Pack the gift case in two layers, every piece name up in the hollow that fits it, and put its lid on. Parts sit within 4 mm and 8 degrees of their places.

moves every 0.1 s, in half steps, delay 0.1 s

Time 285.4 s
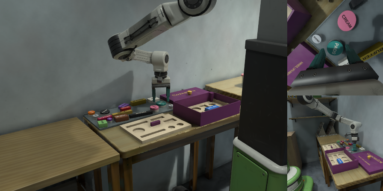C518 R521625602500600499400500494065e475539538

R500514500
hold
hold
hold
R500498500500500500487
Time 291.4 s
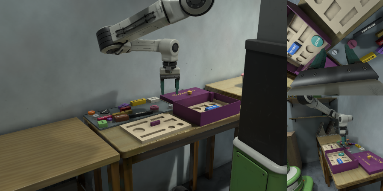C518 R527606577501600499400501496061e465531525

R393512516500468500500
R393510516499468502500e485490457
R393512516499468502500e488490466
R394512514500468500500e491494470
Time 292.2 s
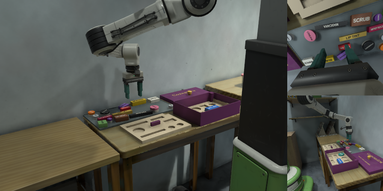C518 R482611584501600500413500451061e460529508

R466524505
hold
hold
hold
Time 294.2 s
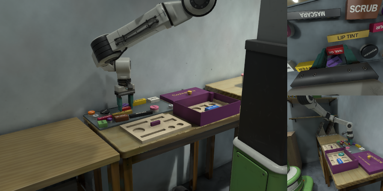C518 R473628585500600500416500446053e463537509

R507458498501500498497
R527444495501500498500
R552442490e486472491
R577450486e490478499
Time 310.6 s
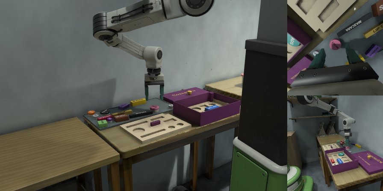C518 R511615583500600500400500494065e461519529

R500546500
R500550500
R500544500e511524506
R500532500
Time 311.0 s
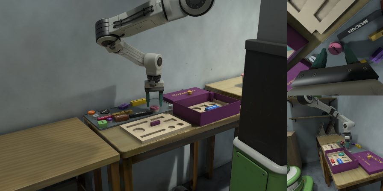C518 R511625583501600500400500494055e463524529

R501516498
hold
hold
hold
R500498500502500501487
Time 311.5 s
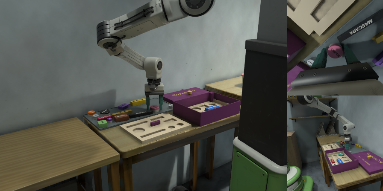C518 R511628583500600500400500494055e465527530

hold
R500500500
hold
hold
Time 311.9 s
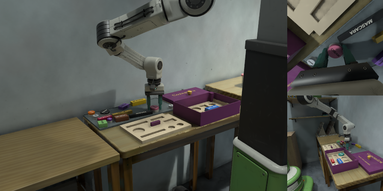C518 R511628583500600500400500494045e464527529

hold
R502488501498500499500
R502466501
R517446500498502499500
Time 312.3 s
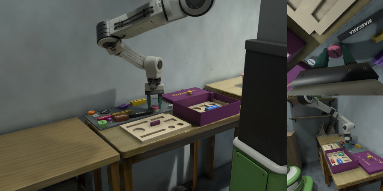C518 R511626583500600500400500494045e464526529

R540434499500508500500e495462520
R568436500500512500500e506468538
R587446500500514500500e519482551
R599460500500514500500e532498562
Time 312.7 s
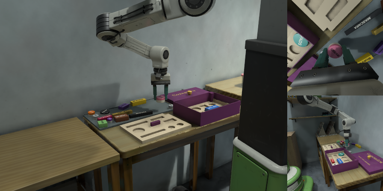C518 R522613583500600500400500500045e464520533

R606468500500514500500e540502569
R608476499500514500500e549510572
R608478501500514500500e557510574
R606484498500516500500e564514573
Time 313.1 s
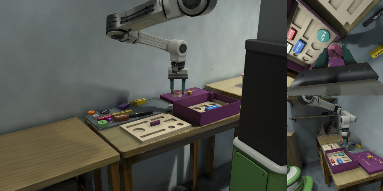C518 R544607583500600500401500511045e472520547

R604494500500514500500e570518568
R587510500500510500500
R557524501500506500500
R528526499
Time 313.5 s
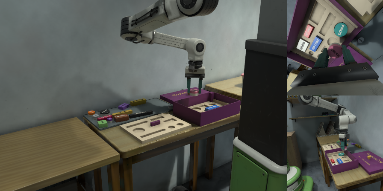C518 R564608583500600500402500520045e488525563

R511514499
hold
hold
hold
R498518499
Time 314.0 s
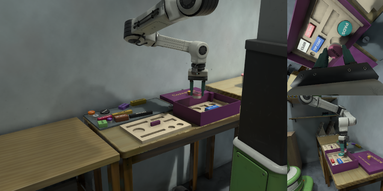C518 R566610583500600500402500520045e490527563

R498540499
R500556500
R501560498e512528496
R501552498
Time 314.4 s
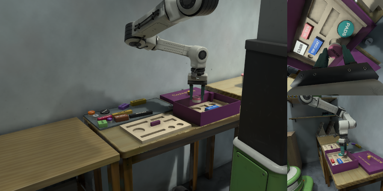C518 R566619583500600500402500520045e491532562

R500540500
R500528500
R500520500
hold
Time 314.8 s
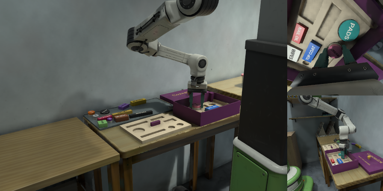C518 R566627583500600500402500520045e493536561

R500502500
hold
hold
R500498500500500500507
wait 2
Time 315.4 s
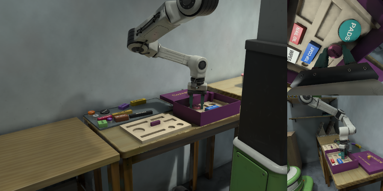C518 R566628583500600500402500520045e493536561

hold
hold
hold
R500496500
R500476500
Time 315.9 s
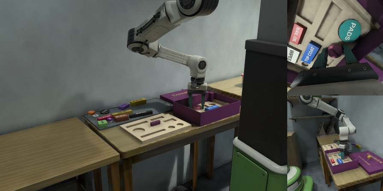C518 R566628583500600500402500520052e493536561

R500450500
R498426499e482458509
R492412499e476446509
R465422497498496499500e457448490
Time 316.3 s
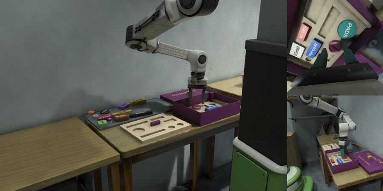C518 R565616583500600500402500520052e489528562

R436442495498492499500e440454467
R410466492500486500500e427466441
R396484490500482500500e424472425
R388498489500480500500e427478416
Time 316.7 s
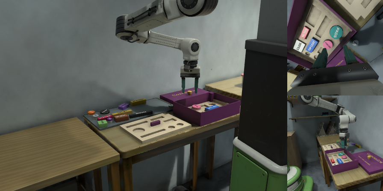C518 R553606582500600500401500515052e479521556

R385504490500478500500e436478415
R387508491500478500500e444480415
R387510491500480500500e453482416
R387510491500480500500e460482419
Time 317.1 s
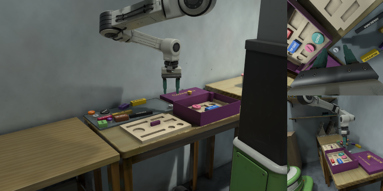C518 R526606580501600500400501497052e463516533

R388508489500480500500e467482423
R385508490499480502500
R387508491500480500500
R387508491500480500500
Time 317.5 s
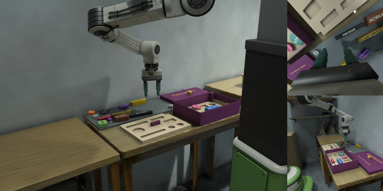C518 R505608578501600500401501484052e457513521

R387508491500478500500e488494443
R387510491499478502500e491494452
R388510489499480502500e495500460
R388508489500480500500e496500463
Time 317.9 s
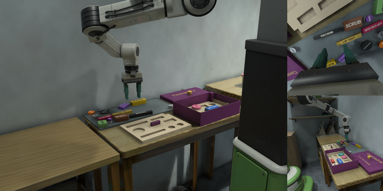C518 R481610576501600500405501469052e455512508

R387508491502480501500
R387508491502480501500
R389510491500480500500
R389510490499482502500e503514499
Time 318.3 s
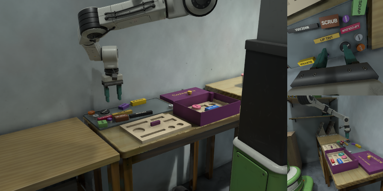C518 R457612574501600500410501456052e454514501

R393510491499484502500e504512506
R414512492500490500500e505516510
R442514495500496500500
R471510498
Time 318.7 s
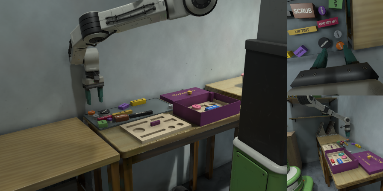C518 R435614572501600500416501446052e455518502

hold
hold
hold
R500514500500500500492
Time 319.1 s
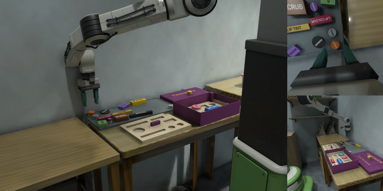C518 R431616572501600500416500445052e456519503

R500530500
R502542501
R502546501501500503500
R502542501
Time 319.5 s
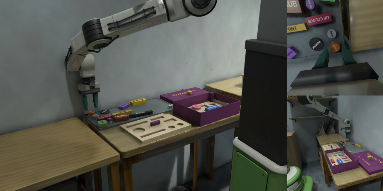C518 R431623572501600500416501445044e457523504

R500530500
R500514500
R500504500
hold
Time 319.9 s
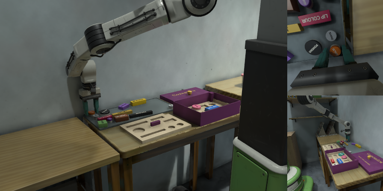C518 R431628572500600500416500446044e459528506

hold
R500498500500500500488
hold
hold
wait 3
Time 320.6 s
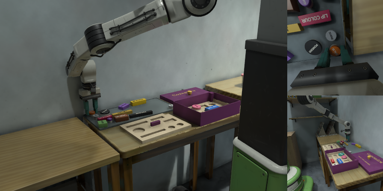C518 R431628572500600500416500446034e459528506

R502488501
R504468501500500500497e490474492
R520452503e486460487
R549448506e485456482
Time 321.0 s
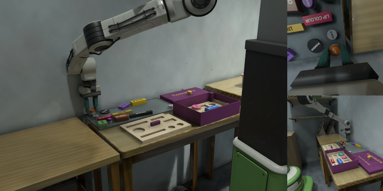C518 R432624572500600500416500446034e458525505

R576456511e487462487
R594470515e492470493
R602480516e496480507
R604488517e498486512
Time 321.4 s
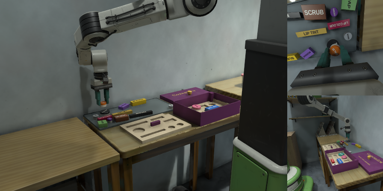C518 R449616575500600500416500446034e455517502

R606492517e500492523
R606492517e502496530
R606492517e504498537
R606492517e507502542
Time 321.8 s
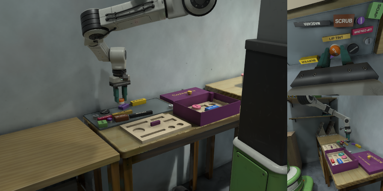C518 R471614578500600500416500446034e455515507

R606492517e510506546
R606492517e511506548
R606492517e515510554
R606492517e520514560
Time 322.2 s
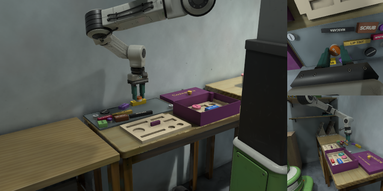C518 R496612582500600500416500446034e458516519

R606492517e525516563
R606494517e529518565
R606492517e534518569
R606492517e539520571
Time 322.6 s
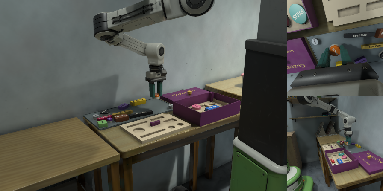C518 R516611585500600500416500446034e462519530

R606492517e546522571
R606492517e550522570
R606494517e556520572
R606494517e561520569
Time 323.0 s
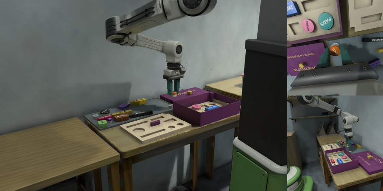C518 R539609589500600500416500446034e472523545

R606492517e566520567
R604492517e571518565
R606492517e576516562
R606492517e581512560
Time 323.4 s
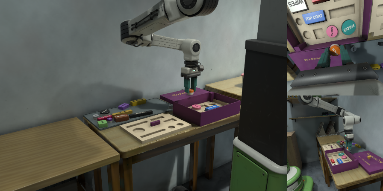C518 R561608593500600500416500445034e486527560

R604494517e585512555
R603498514e587512549
R588506513e576512537
R562516511
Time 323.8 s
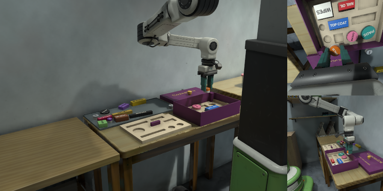C518 R585608596500600500416500446034e508531573

R534518505
R515510501
hold
hold
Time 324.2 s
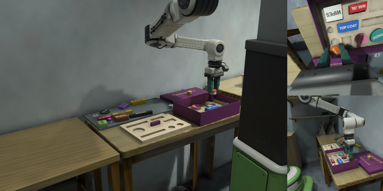C518 R590610597500600500416500445034e513532574

R499518502
R499540502
R500556500
R501560498e512526489
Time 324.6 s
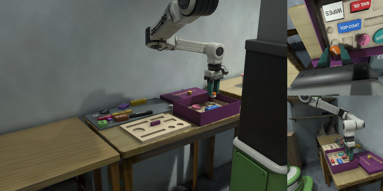C518 R590616597500600500416500446034e513535574

R500554500e511522491
R500540500e510516495
R498528499
R500518500
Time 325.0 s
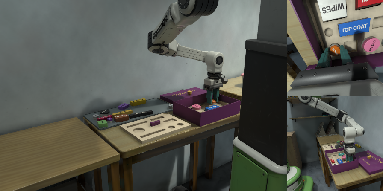C518 R590626597500600500416500446034e516540572

R500510500
hold
hold
R500500500500500500512
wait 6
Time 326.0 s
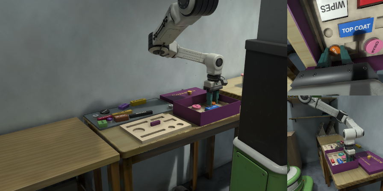C518 R590628597500600500416500446034e517541571

hold
hold
hold
hold
Re496520486
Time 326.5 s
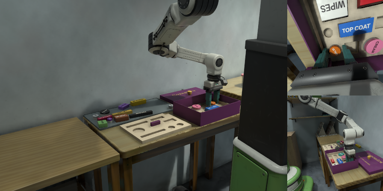C518 R590628597500600500416500446046e517541571

Re495542471
Re497552461
Re501552460
R500498500500500500500e505550460
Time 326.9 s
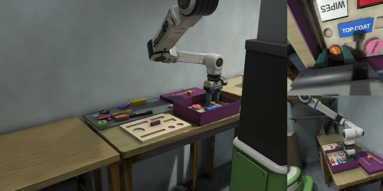C518 R590628597500600500416500446046e516548566

Re507548460
R500484500
R498462499
R485442495500504500500
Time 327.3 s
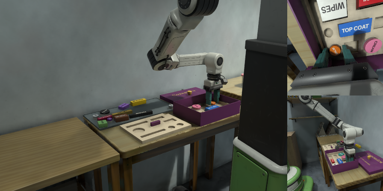C518 R590624597500600500416500446046e516556560

R467436485500510500500
R443444476500520500500
R424456470500530500500
R411470463500536500500
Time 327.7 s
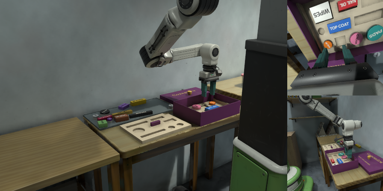C518 R578613593501600500409501458046e504552556

R407482462500538500500e412472455
R405492461497538501500e415468452
R405498461497538501500e419466447
R406500459498538499500e421462441
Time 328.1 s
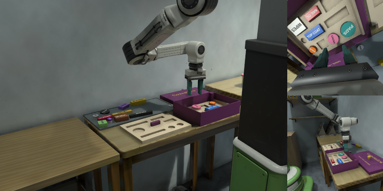C518 R561610586500600500402500481046e490548549

R404500459500538500500e424458438
R404502461499538502500e429454436
R405502461499538502500e436452434
R405500461500536500500e441448431
